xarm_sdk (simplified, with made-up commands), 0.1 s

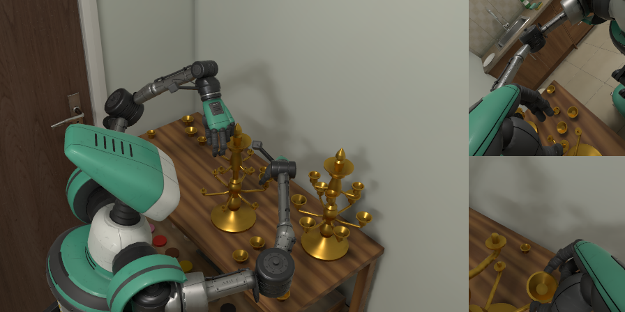R 587 156 163, -21 46 -86, 87 48 5, 28, tips 16 17 124, 15 75 125, 6 45 63, -10 42 56, -22 42 51. L 402 164 332, 0 0 -100, 2 100 0, 40, tips 15 -19 125, 24 -74 126, 6 -75 126, -10 -41 66, -21 -39 60. Base. Camera -166 -1066 1336, 36 71 -61, 90 -44 4
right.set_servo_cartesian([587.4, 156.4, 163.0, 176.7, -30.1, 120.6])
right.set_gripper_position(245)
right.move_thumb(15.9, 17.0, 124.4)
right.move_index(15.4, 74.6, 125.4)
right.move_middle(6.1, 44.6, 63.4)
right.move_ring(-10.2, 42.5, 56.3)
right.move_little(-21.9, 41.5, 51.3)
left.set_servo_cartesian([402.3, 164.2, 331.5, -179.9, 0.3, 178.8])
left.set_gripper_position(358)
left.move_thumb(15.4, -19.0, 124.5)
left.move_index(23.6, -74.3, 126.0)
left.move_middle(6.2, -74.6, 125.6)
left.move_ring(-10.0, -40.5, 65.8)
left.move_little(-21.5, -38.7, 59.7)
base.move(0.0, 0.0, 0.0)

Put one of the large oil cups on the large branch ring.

right.set_servo_cartesian([586.5, 155.9, 162.4, 176.4, -29.7, 120.8])
right.set_gripper_position(113)
right.move_thumb(16.7, 24.9, 123.4)
right.move_index(16.1, 66.8, 124.3)
right.move_middle(6.2, 44.7, 63.4)
right.move_ring(-10.4, 42.7, 56.0)
right.move_little(-21.2, 40.7, 52.0)
left.set_servo_cartesian([402.0, 164.0, 331.7, -179.9, 0.3, 178.8])
left.set_gripper_position(360)
left.move_thumb(15.5, -19.0, 124.5)
left.move_index(23.6, -74.0, 125.9)
left.move_middle(6.1, -74.4, 125.5)
left.move_ring(-10.1, -40.6, 65.2)
left.move_little(-21.2, -38.7, 59.8)
base.move(0.0, -0.1, 0.0)
